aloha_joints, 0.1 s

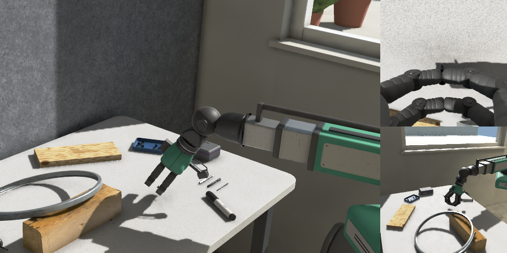R joints -58 65 62 2 -60 -96, 426 627 781, 23 45 -86, -89 45 -1, 0, tips 18 -8 130, 18 6 130, -18 6 130, -18 -6 130. Torso joints 663. Camera -1051 852 1571, 91 -19 -38, -17 -98 8
[-1.018, 0.065, 0.062, 0.042, -1.040, -1.671, 0.00, 0.018, -0.008, 0.130, 0.018, 0.006, 0.130, -0.018, 0.006, 0.130, -0.018, -0.006, 0.130, 0.663]

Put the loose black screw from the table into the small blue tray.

[-0.942, 0.066, 0.063, 0.125, -0.958, -1.801, 0.00, 0.018, -0.005, 0.129, 0.018, 0.002, 0.128, -0.018, 0.001, 0.128, -0.018, -0.001, 0.128, 0.664]
